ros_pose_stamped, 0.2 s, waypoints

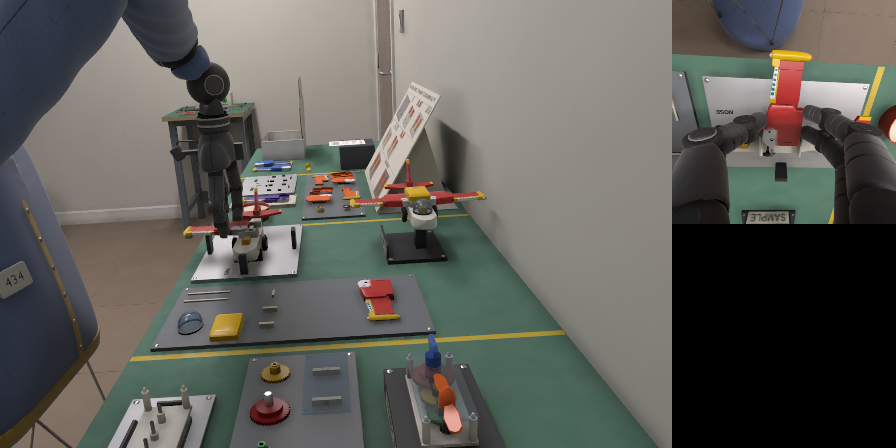R 448 186 67, 0 3 -100, -5 100 3, 45, tips 0 -34 176, 15 33 178, -15 33 178. Base. Camera 728 -858 398, -6 95 -32, 100 4 -6
pose: {position: {x: 0.4480, y: 0.1856, z: 0.0667}, orientation: {x: 0.024, y: -1.000, z: -0.015, w: 0.001}}
gripper: {position: 0.0450}
thumb: {thumb_x: 0.0000, thumb_y: -0.0341, thumb_z: 0.1761}
index: {index_x: 0.0152, index_y: 0.0333, index_z: 0.1778}
middle: {middle_x: -0.0152, middle_y: 0.0334, middle_z: 0.1777}
base: {forward: 0.0000, left: 0.0000, turn_left: 0.000}

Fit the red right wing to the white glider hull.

pose: {position: {x: 0.4479, y: 0.1850, z: 0.0633}, orientation: {x: 0.024, y: -1.000, z: -0.015, w: 0.002}}
gripper: {position: 0.0301}
thumb: {thumb_x: 0.0000, thumb_y: -0.0202, thumb_z: 0.1722}
index: {index_x: 0.0152, index_y: 0.0218, index_z: 0.1746}
middle: {middle_x: -0.0152, middle_y: 0.0219, middle_z: 0.1748}
base: {forward: -0.0001, left: 0.0000, turn_left: 0.000}
